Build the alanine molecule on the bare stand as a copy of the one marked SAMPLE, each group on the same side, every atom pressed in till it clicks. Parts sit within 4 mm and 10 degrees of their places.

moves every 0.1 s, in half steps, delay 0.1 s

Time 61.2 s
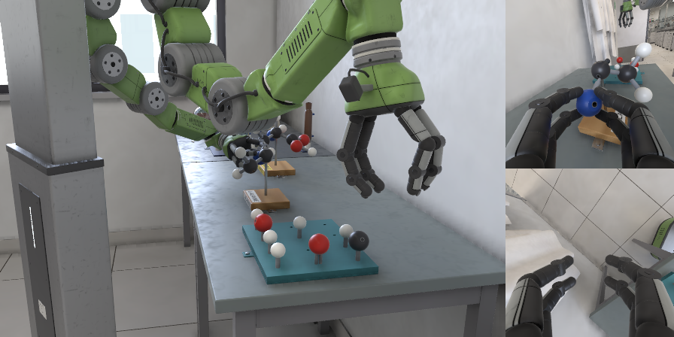C514 R545542403515597481423524559046t518469647i518531646m482530646r482470646e495525464 L502584611559512420420520444014t520513645i518483645m482483646r482515645e421539610

L497500495499490496500i502544470m502546468r502456469
L497500495499488496500i502544470m502546468r502456469
L497498495499490497500i503544470m503546468r503456469
L499498491i503544470m503546468r503456469
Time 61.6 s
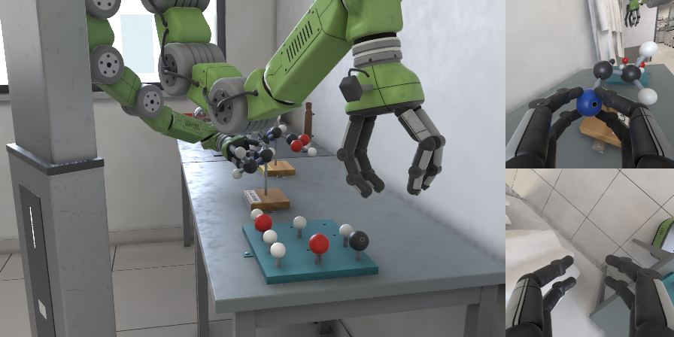C514 R544542403515597481423524559046t518469647i518531646m482530646r482470646e495525464 L502584610565510425425522438014t520513645i518483645m482483646r482515645e417541606

L499496489499498497500i503544470m503546468r503456469
L499496489i503544469m503546468r503456469
L501494492i503544469m503546468r503456469
L499494489i503544469m503546468r503456469
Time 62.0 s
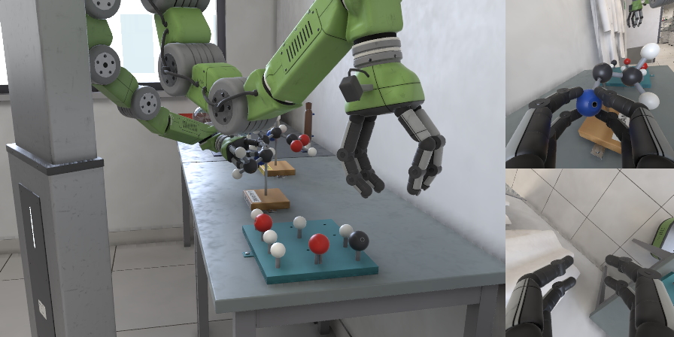C514 R545542403515597481423524559046t518469647i518531646m482530646r482470646e495525464 L503583608566509425426522437014t520513645i518483645m482483646r482515645e416542604

L499496489i503544469m503546468r503456469
L499496489i503544469m503546468r503456469
L499496491i503544469m503546468r503456469
L499494491i503544469m503546468r503456469
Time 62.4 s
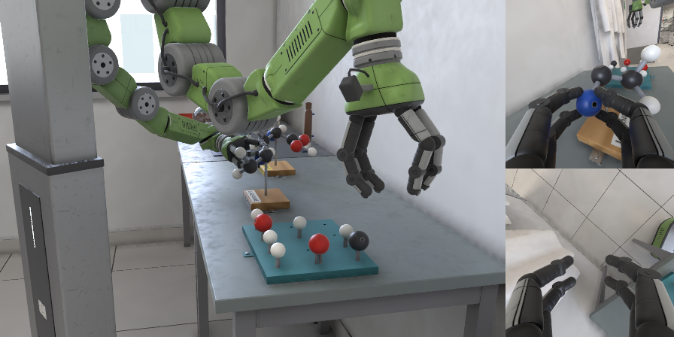C514 R545542404515597481423524559046t518469647i518531646m482530646r482470646e495525464 L503583606566509426426522437014t520513645i518483645m482482646r482515645e415542602

L500494487i503544469m503546468r503456469
L501494485i503544469m503546468r503456469
L500492481i503544469m503546468r503457469
L501492479i503544469m503547468r503457469
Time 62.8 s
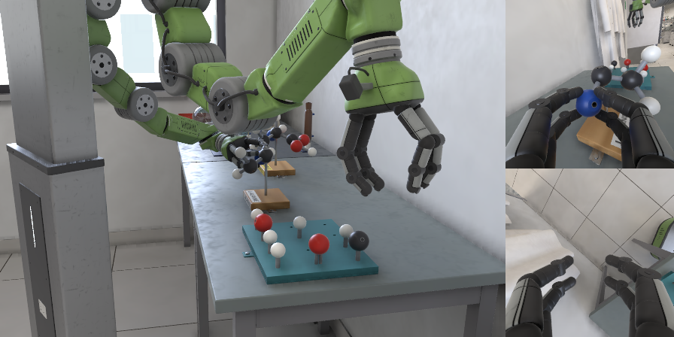C514 R545541404515597481423524559046t518469647i518531646m482530646r482470646e495525464 L503582606566510426426522436014t519513645i518483645m482482646r482515645e414542601

L497498497t499470481i500544471m500547468r500457470
hold
hold
hold
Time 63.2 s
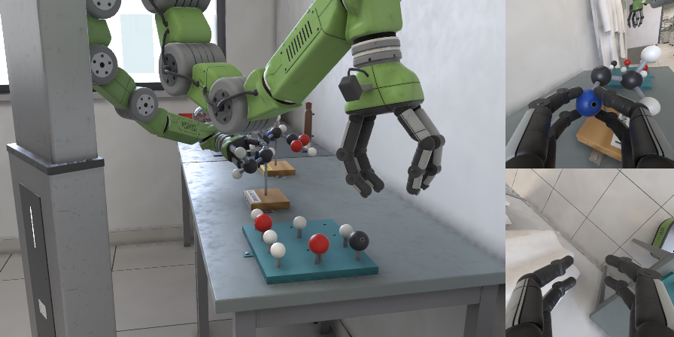C514 R544542403515597481423524559046t518469647i518531646m482530646r482470646e495525464 L503583606566509426426522437014t520512644i518482645m482482646r482515645e415542602

hold
hold
L498500499
L497500503
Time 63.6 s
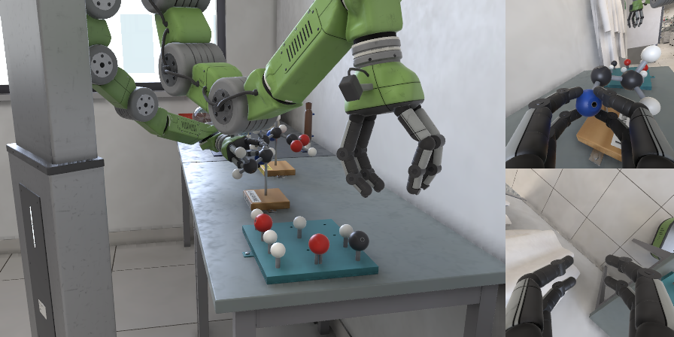C514 R544542404515597481423524559046t518469647i518531646m482530646r482470646e495525464 L503583606566509426426522437014t520512644i518482645m482482646r482515645e415542602

L496500505
hold
hold
Lt498477487i500535480m500537479r500465479
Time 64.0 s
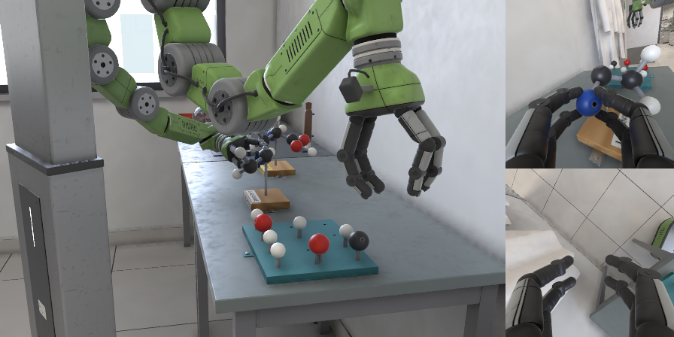C514 R544542403515597481423524559046t518469647i518531646m482530646r482470646e495525464 L503583606566509425426522437014t520512644i518483645m482483646r482515645e416542603

L497500503t499492496i500513495m500514495r500487495
Lt500501500i500500501m500500501r500500501
Lt500501500i500499500m500499500r500501500
Lt500501500i500499500m500499500
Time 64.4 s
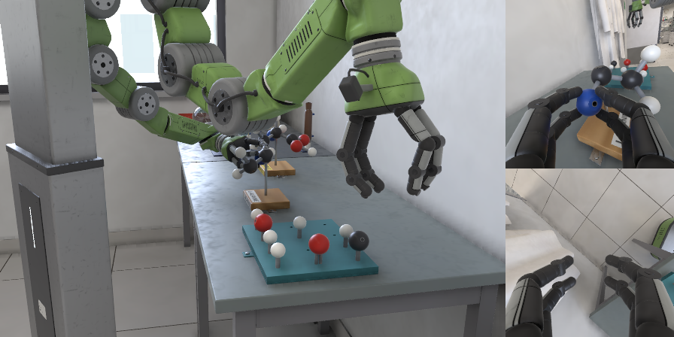C514 R544542403515597481423524559046t518469647i518531646m482530646r482470646e495525464 L503583607566509425426522437019t521516645i518481646m482481647r482518646e416542603

Lt500501499i500499499m500498499r500501499
Lt499505500i500495500m500495500r500505500
Lt498510501i500491500m500491500r500509500
Lt498512501i500490500m500493500r500509500
Lt499507501i500496500m500497500r500505500
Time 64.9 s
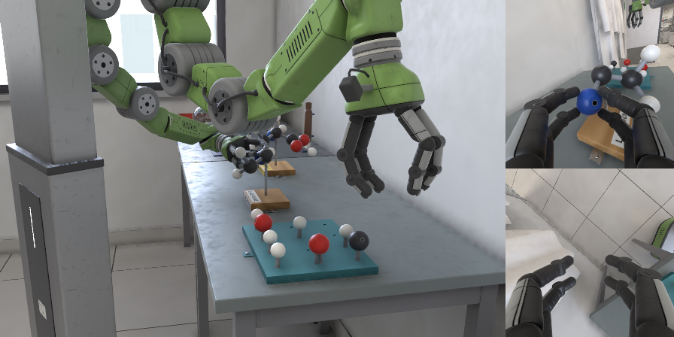C514 R545542403515597481423524559046t518469647i518531646m482530646r482470646e495525464 L503583607566509425426522437033t519523646i518474646m482474646r482524646e416542603

Li500500501r500502501
Lt500499501
hold
hold
L495498503
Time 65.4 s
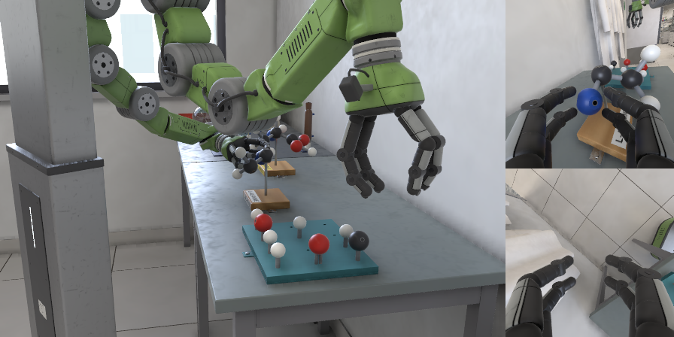C514 R545542403515597481423524559046t518469647i518531646m482530646r482470646e495525464 L503583607566509425426522437039t519527647i518472647m482473646r482528647e416542603

L487498513
L475496523
L463488536505504497500
L453476539511508491500
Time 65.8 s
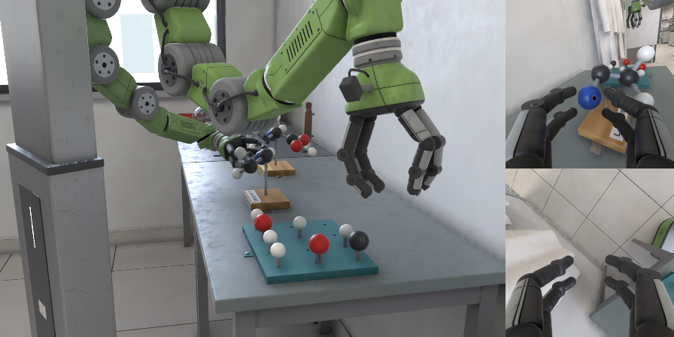C514 R545542403515597481423524559046t518469647i518531646m482530646r482470646e495525464 L499582611565510425425523438039t519527647i518472647m482473646r482528647e415541605

L446446529524514478500
L442420508537520466500
L452408474545526458500
L464410444552530452500
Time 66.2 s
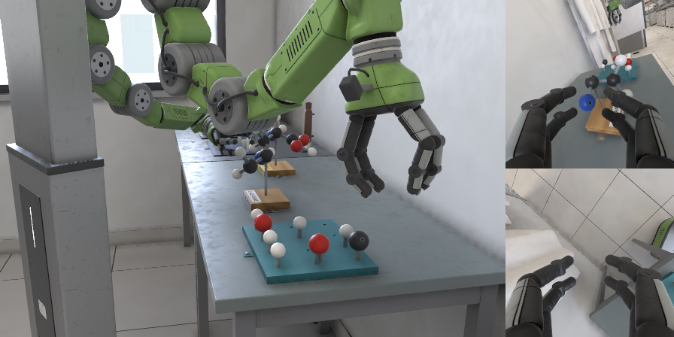C514 R544542404515597481423524559046t518469647i518531646m482530646r482470646e495525464 L488568613559516420427552456039t519527647i518472647m482473646r482527647e409539601

L476422425552534450500
L484438415552534450500
L488454410552534450500
L490466408553534448500
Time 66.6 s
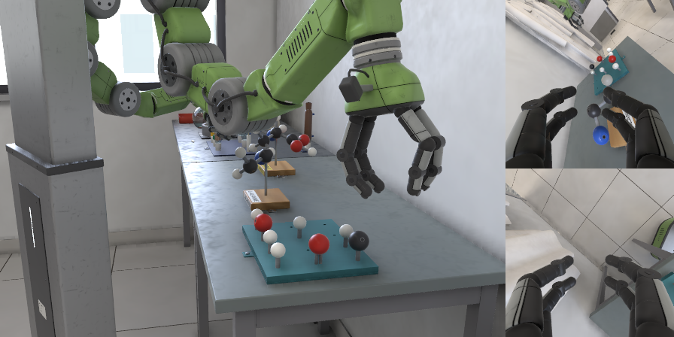C514 R545542403515597481423524559046t518469647i518531646m482530646r482470646e495525464 L484555595548530418446584500039t519527647i518472647m482473646r482527647e403538589

L492480409553534448500
L495494408552532450500
L497504406554532451500
L499514407554532451500
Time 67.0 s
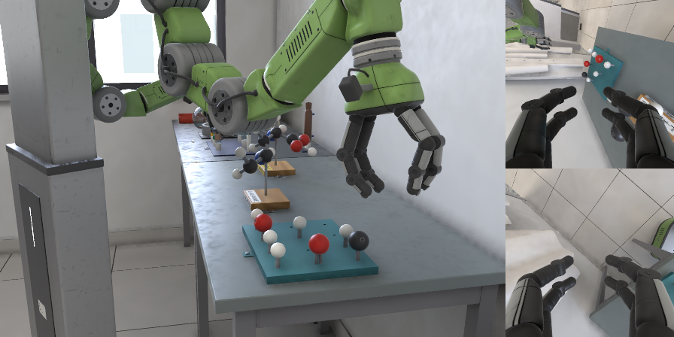C514 R544542403515597481423524559046t518469647i518531646m482530646r482470646e495525464 L483553576543546422484588544039t519527647i518472647m482473646r482527647e396541581

L502526410552532450500
L504536413552530450500
L505548415553530448500
L508558418555530449500
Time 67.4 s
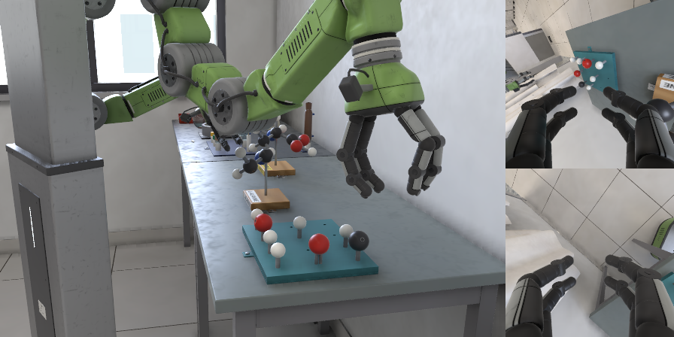C514 R544542403515597481423524559046t518469647i518531646m482530646r482470646e495525464 L485561558545559433525563573039t519527647i518472647m482473646r482527647e385545577

L514572420555530449500
L518582422552530450500
L522590427549528455500
L528592435543522459500
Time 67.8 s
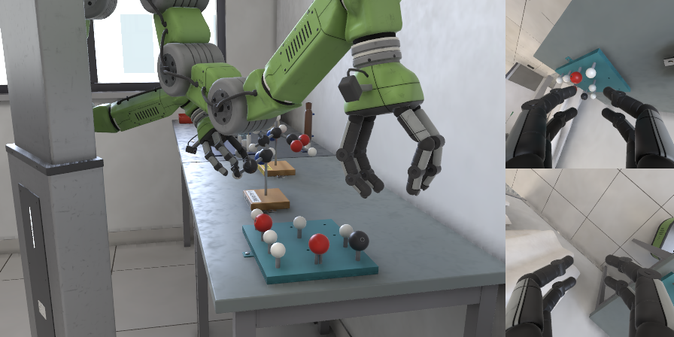C514 R544542403515597481423524559046t518469647i518531646m482530646r482470646e495525464 L489579542554565446557519580039t519527647i518472647m482473646r482527647e379549582

L526576452528514473500
L519556468513508485500
L513534481
L509520490
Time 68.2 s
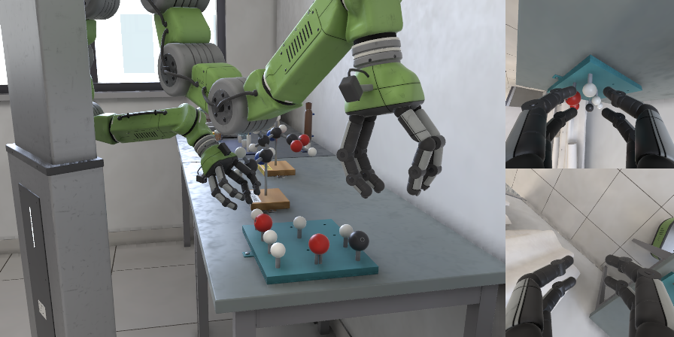C514 R544542403515597481423524559046t518469647i518531646m482530646r482470646e495525464 L494591534558565451564500577039t519527647i518472647m482473646r482527647e383551584

L506510496
L503506497
hold
hold
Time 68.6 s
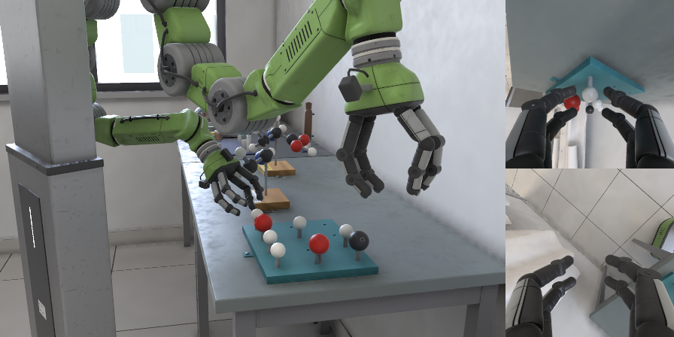C514 R544542403515597481423524559046t518469647i518531646m482530646r482470646e495525464 L495593533559564451564500577039t519527647i518472647m482473646r482527647e384552584

L497500501
hold
hold
hold
L499500502
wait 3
L506506496t500494500i500506500m500504501r500495500
L514512490
L518516485t500494500m500505500r500495500
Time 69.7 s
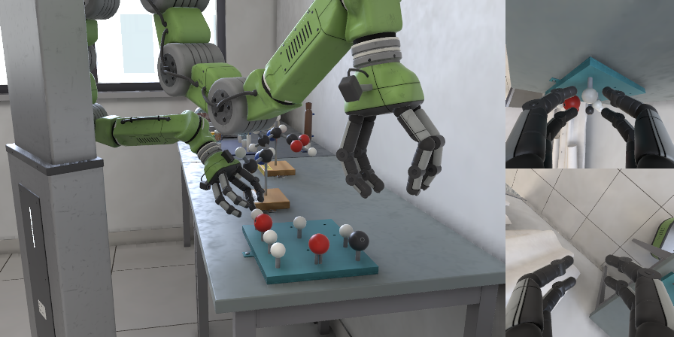C514 R544542403515597481423524559046t518469647i518531646m482530646r482470646e495525464 L497595532559565451564500577030t519523647i518476647m482475647r482524647e386552583

L518516485t500494500i500506500m500506500r500494500
L514514490t500494500i500506500m500506500r500495500
L508508494t500494500i500506500m500506500r500494500
L503504497t500494500i500506500m500506500r500494500
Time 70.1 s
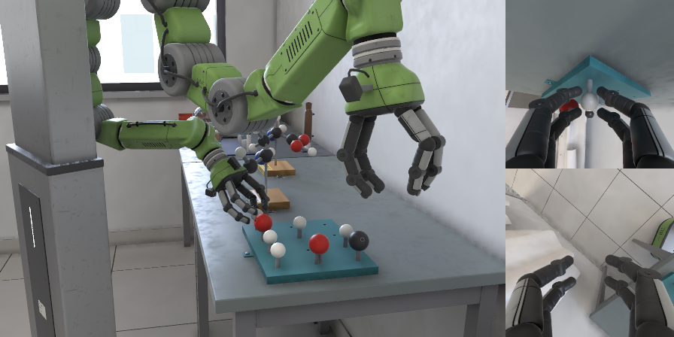C514 R544542403515597481423524559046t518469647i518531646m482530646r482470646e495525464 L500598529559564451564500577017t519515647i518483647m482482647r482518647e389553582

Lt500494500i500506500m500506500r500494500
Lt500494500i500506500m500506500r500494500
Lt500494500i500506500m500506500r500494500
Lt500496500i500506500m500506500r500494500
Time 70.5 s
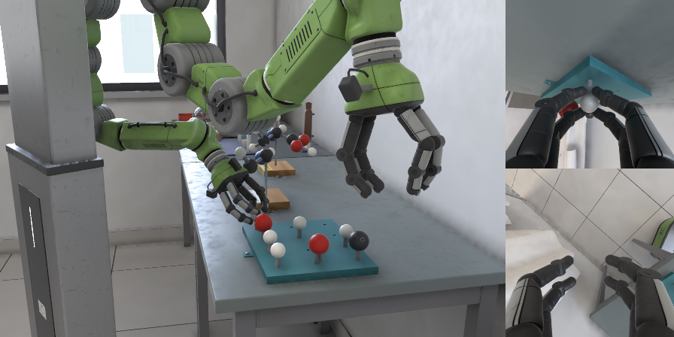C514 R544542403515597481423524559046t518469647i518531646m482530646r482470646e495525464 L500598529559564451564500577004t519509647i518489647m482488647r482512647e390553582

Lt500498499i500502499m500503499r500498499
Lt499486492i500520489m500521489r500480489
Lt499474483i500536475m500538474r500463475
Lt499467476i500545463m500545463r500456464
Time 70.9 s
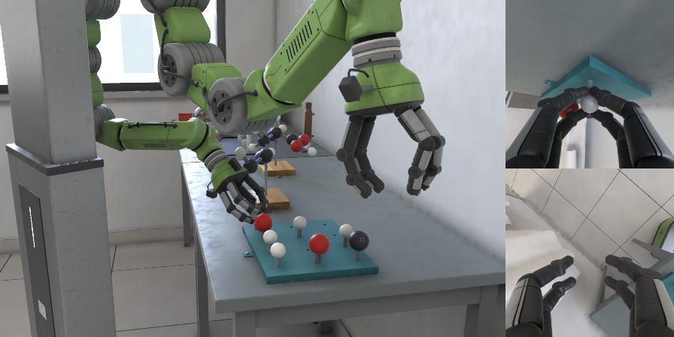C514 R544542403515597481423524559046t518469647i518531646m482530646r482470646e495525464 L500598529559564451564500577000t519504645i518493645m482494645r482506644e390553582

Li500543465m500542466r500459467
L497496501i500542466m500540467
L497480503
L499460504t498471479
